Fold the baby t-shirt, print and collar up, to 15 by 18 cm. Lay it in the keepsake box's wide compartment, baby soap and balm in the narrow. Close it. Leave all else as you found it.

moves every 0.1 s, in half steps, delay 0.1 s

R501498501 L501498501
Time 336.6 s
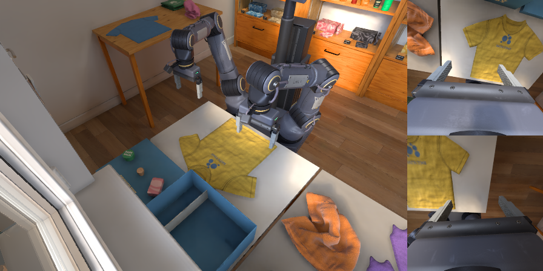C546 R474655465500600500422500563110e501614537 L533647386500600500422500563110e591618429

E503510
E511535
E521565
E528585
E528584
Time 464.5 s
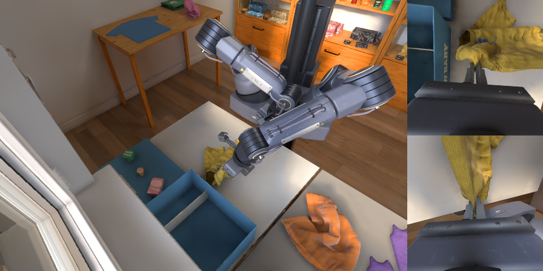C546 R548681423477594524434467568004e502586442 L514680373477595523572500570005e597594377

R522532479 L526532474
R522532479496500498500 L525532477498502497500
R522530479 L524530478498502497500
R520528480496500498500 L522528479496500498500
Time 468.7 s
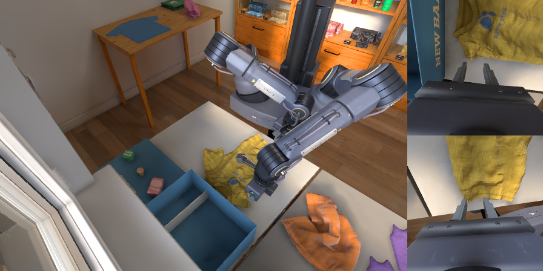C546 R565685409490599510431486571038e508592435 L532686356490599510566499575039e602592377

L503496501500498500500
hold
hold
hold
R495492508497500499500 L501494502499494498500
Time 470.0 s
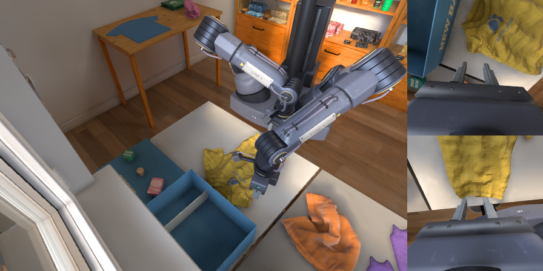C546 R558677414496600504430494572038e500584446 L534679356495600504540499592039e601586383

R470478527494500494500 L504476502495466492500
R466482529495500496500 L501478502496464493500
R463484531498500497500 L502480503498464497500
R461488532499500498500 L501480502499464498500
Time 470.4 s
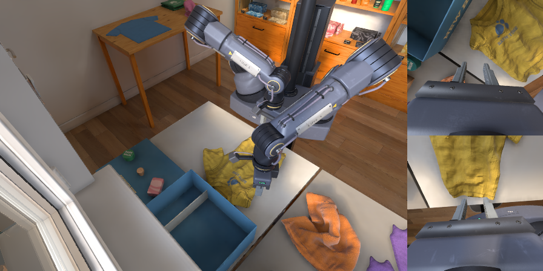C546 R551672420499600500430500572038e493580456 L534675357500600500516500599039e598582387

R461490532 L499480503500464500500
R460490533e474490552 L498480504500464500500
R458490534 L498482504500464500500
R458490534 L496484505500464500500
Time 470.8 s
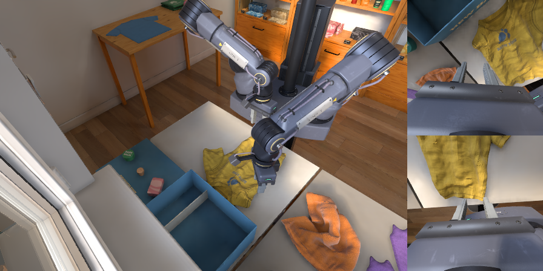C546 R542670426500600499430501572038e488577468 L534671357500600500489500599039e598580389

R458490534 L497484507500464500500
R456492535 L495484508500464500500
R457494533 L494486506500466500500
R458496531e493492559 L493488504500468500500
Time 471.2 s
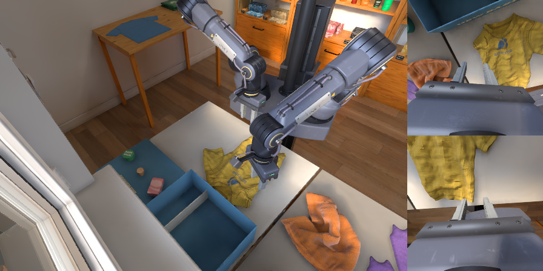C546 R533669433500600499430500572038e485573481 L533668358500600500464500593039e596578392

R458496531 L493488504500468500500
R460496530 L494490506500470500500
R463496528 L494492506500474500500
R467496523 L496494505498476501500
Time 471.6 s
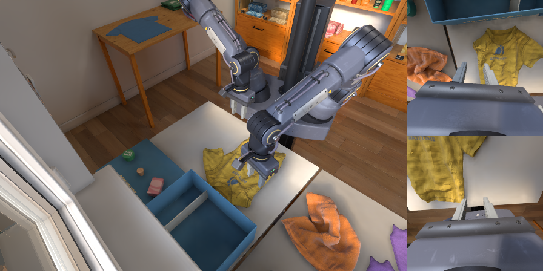C546 R524668440500600499430500572038e485571494 L531666359500600500444500583039e594577394

R471498521 L496496505498478501500
R474498522 L496496505500482500500
R479498519 L497496502500486500500
R488498510 L500498500500492500500
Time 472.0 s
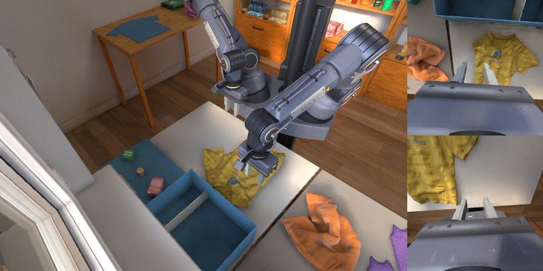C546 R517668444500600499430500572038e490567505 L530665359500600500431500573039e593576395

R498500504
hold
hold
hold
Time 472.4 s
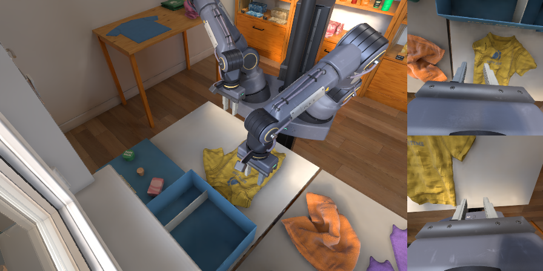C546 R517668445500600500430500572038e490567506 L530665359500600500430500572039e593576395

hold
hold
R502498499 L504498502
Re489506498
L503498501
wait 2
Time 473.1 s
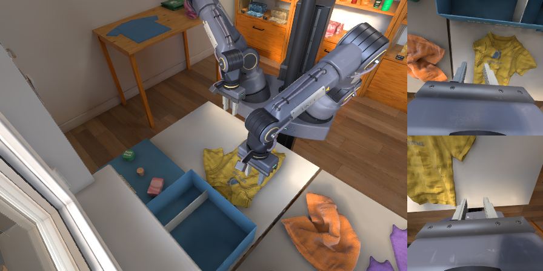C546 R517668444500600500430500572038e489568505 L530665359500600500430500572039e593576395

R516502495500502500497 L488502515e495506496
R533506488500504500500 L471504528500502500500
R546512480500504500500 L458510539500504500500
R551516476500504500500 L451514546501504502500
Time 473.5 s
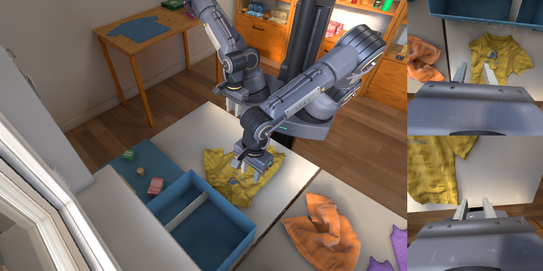C546 R521669443500600500432500573035e487569502 L526666363500600500431500573039e592577395

R558520475500504500500 L448520548501504502500
R563524472499506498500 L444526550500506500500
R566530469499506498500e498528397 L443532551500506500500
R565534468500506500500e507530396 L443536548500506500500
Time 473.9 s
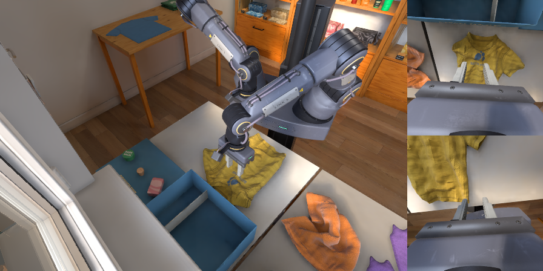C546 R533674437500600500434500576035e485573484 L514671373500600500434500575039e583580397

R567538467500508500500e520532394 L443544548501508502500
R567542467500508500500 L445548545499508503500
R565544468500510500500 L448554538499508503500
R557546470499510498500 L457558533500510500500
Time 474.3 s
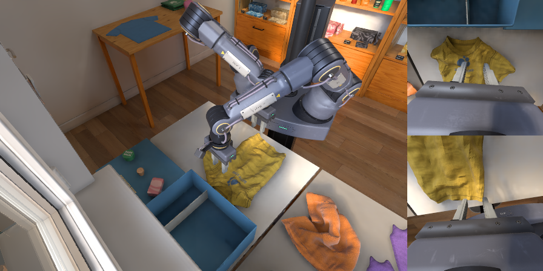C546 R547682430500600501438499579035e489579462 L502680382500600500438500578039e572586400

R539550480499508498500 L471562521500508500500
R518550491e516532451 L488558510498506501500
R506546498498502501500e508528464 L498548504
R503542501 L501540502
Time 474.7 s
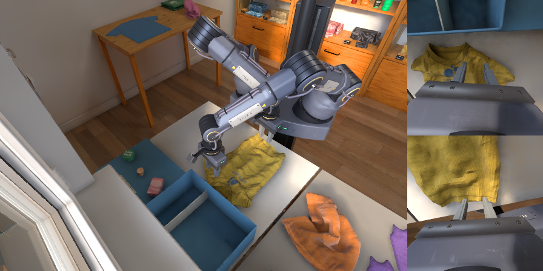C546 R553693426500600501442500582035e495585448 L497693386500600500442500582039e564595401

R501524502 L501524502
hold
hold
hold
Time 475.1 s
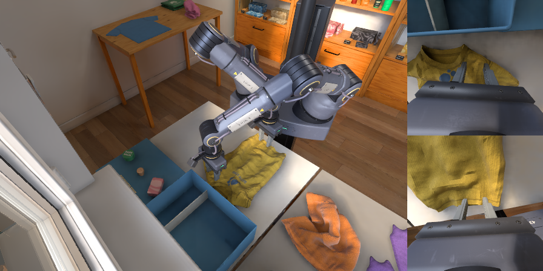C546 R553697426500600500443500582035e497589444 L497697386500600500442500582039e562597400

R503500501 L503500501
R501508502 L503508501
R501516502 L503516501502500499500
R501522502 L503522501
R503522501 L503520501
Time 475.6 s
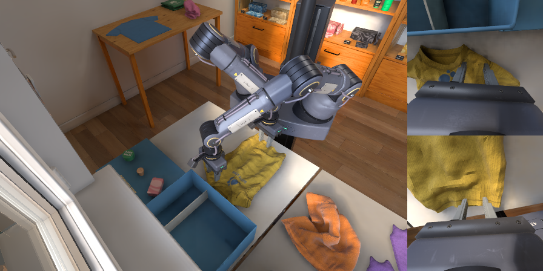C546 R553699426500600500443500582035e497589443 L497699386500600500442500582039e562598400

R503514501 L503514501
R501508502 L501508502
L501508502
hold
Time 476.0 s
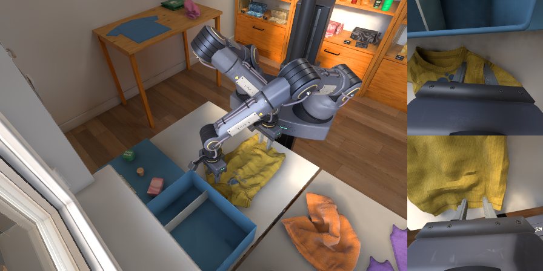C546 R554702426500600500443500582035e498591441 L497702386500600500442500582039e561600399

R501504502 L503506501
hold
R501502502 L501504502
hold
hold
R501504502
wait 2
R501502502500498500492 L503504501500500500492
hold
R501504502
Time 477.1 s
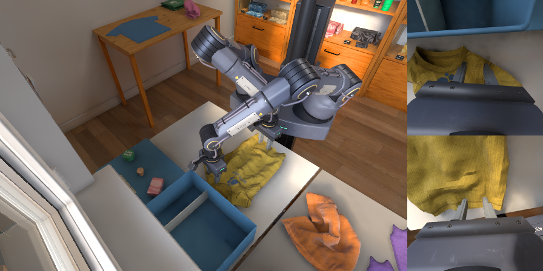C546 R554702426500600500442500582034e498591441 L497702386500600500442500582039e561600399

R501504502500500500492 L501506502500500500492
hold
R499504503500500500492 L501504502500502500492
hold
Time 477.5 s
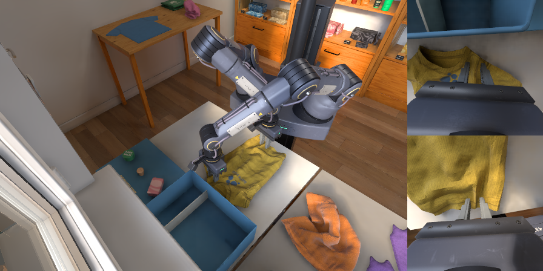C546 R554702426500600500442500582014e498591441 L497702386500600500442500582018e561600399

R501502502500500500495 L503504501500500500493
hold
R501504502500500500497 L504506502500500500496
hold
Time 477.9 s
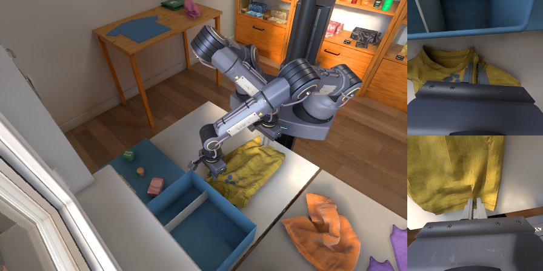C546 R554702426500600500442500582008e498591441 L497702386500600500443500582011e561600399

R499504503500500500497 L504504502500500500497
hold
L503506501
hold
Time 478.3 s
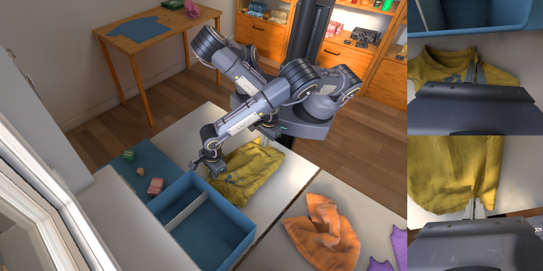C546 R554702426500600499442501582003e498591441 L497702386500600500443500582004e561600399

hold
R501502502
hold
R501504502
L504504502
hold
hold
hold
L503506501
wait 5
R503494501 L504496500
R504486500 L508488497502498499500
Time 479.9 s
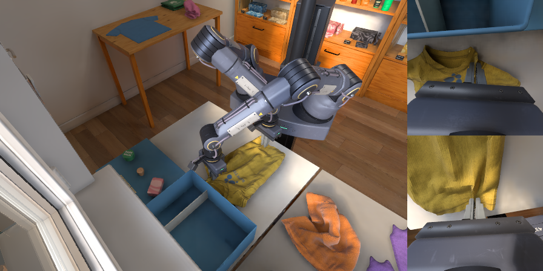C546 R554702426500600499442501582003e498591441 L497702386500600500443500582004e561600399

R506478498 L508478495
R506472498500498500500 L508470495500498500500
R506468498 L507466496
R505466497 L508464495500498500500
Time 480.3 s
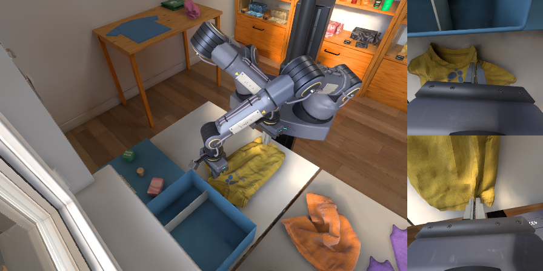C546 R555697425500600500441501581003e498588443 L498697384500600501442499581004e563598399

R505462497503498501500 L507460493500498500500
R506460498 L508458495500496500500
R504458500500498500500e491488520 L507456496
R503454501500498500500 L507454496499498498500
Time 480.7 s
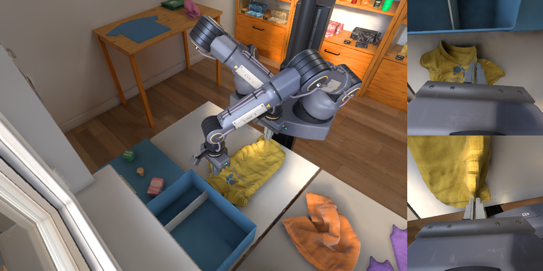C546 R555689424500600501441500581003e497585447 L500689383500600501440499580004e566593399

R503452501501496502500 L505452497500498500500
R502450503502496503500 L502450499501496502500
R502448506504496502500 L502446499502496503500
R499446506504496502500 L501446502504496502500
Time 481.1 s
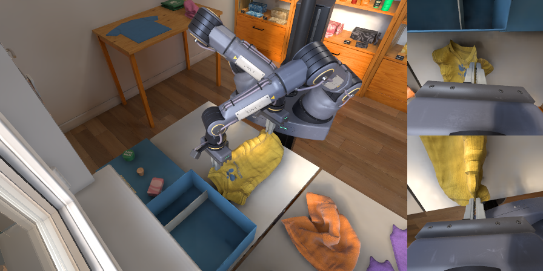C546 R556679425499600501439498579003e496581453 L500679382499600501438499579004e569589400

R497446507504496502500e493486526 L501446502504496502500
R495446508503496505500e495488525 L500444500504496502500
R495444510503496505500e496486527 L500442500505496504500
R495444510505496504500 L501444502505496504500
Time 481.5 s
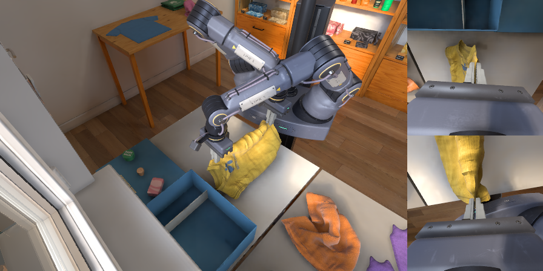C546 R555667426497600504437495577003e495577459 L500668382498600504436495577004e573585401

R493446512505496504500 L501444502502496503500
R491448513505496504500 L501446502502496503500
R491448515505496504500 L499448503505496504500
R489450516506498506500 L496450505506496506500
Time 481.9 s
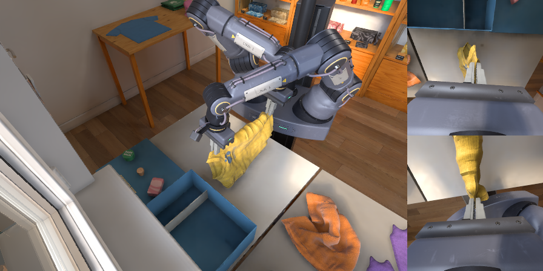C546 R553656428494600507435491575003e495573465 L500656382495600506435492575004e576582402

R486452519506498506500 L492452510506496506500
R484454520506498506500e496490524 L490454514506496506500
R481456522506498506500e496492527 L486456519506498506500
R479458523506496506500e498490530 L482456521506498506500
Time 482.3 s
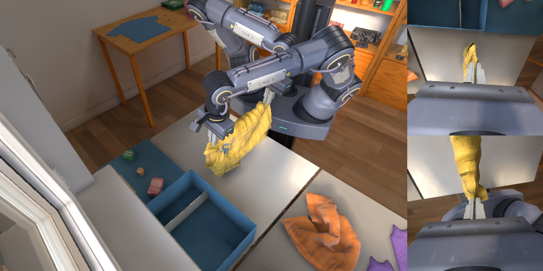C546 R550646432491599511434486574003e495570471 L498646384491599511433486573004e578580402

R478460526506498506500e498490534 L481460522505498504500
R478462526506498506500e498490534 L481462522505498504500
R478464526505498504500e499490536 L479466523505498504500
R478466526505498504500 L480464525505498504500
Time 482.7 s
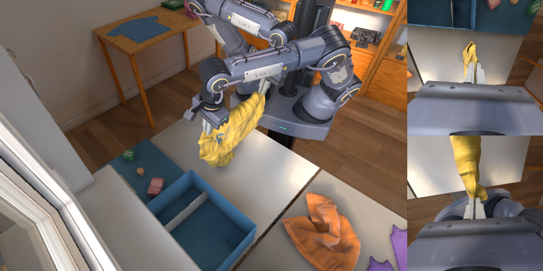C546 R545638437487598514433481572003e495568479 L494638388487598514433481572004e576580404

R480470527505498504500 L480468525505498504500
R478472526505498504500 L481472522505498504500
R481476522505498504500 L482476521505498504500
R482476521503498505500 L482476521503498505500
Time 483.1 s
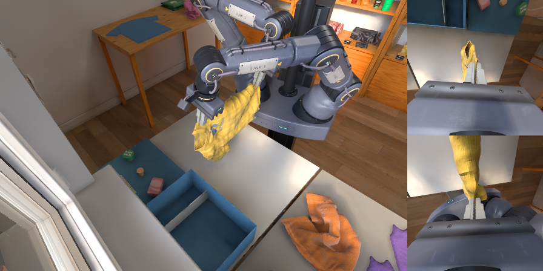C546 R539631442484597517433477570003e496565489 L488632393484597518432477570004e572581406

R486480519 L485478517502498503500
R489484516504500502500 L490484514502498503500
R492490510 L494492509
L499496503
